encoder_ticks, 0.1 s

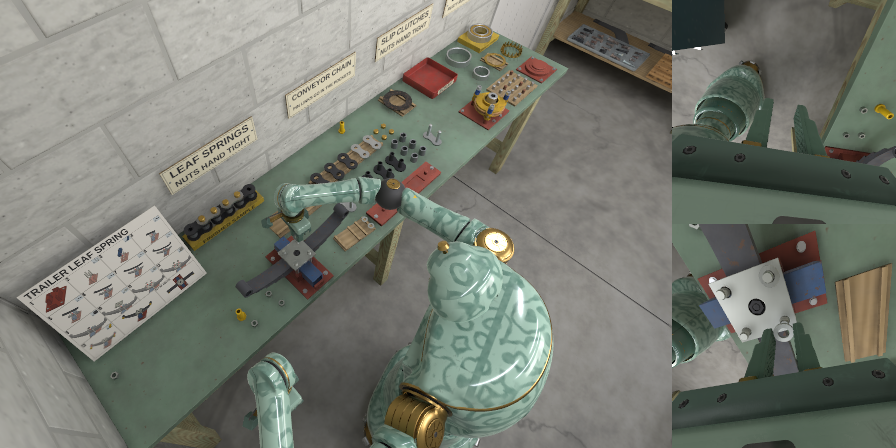R joints 102 11 -84 54 126 -117 13, 636 -101 148, 0 0 -100, 94 -35 0, 23. L joints 150 72 -118 125 -109 120 -97, 383 328 245, 0 0 -100, 96 -28 0, 27. Torso joints 247. Base. Camera 198 398 1268, 27 -46 -85, -86 -50 0
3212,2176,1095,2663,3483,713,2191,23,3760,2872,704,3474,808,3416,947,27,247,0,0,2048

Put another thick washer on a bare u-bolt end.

3209,2176,1095,2662,3480,716,2189,0,3760,2872,704,3474,808,3416,947,27,247,0,0,2048
